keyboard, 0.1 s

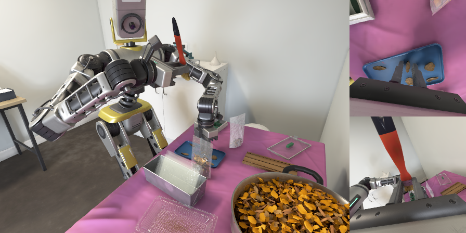R 16 124 620, 71 7 70, 67 25 -70, 25. L 113 504 728, 0 100 0, 43 0 -91, 23. Base. Camera 520, -1 42 91, 100 4 0

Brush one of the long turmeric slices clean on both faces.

R> x10
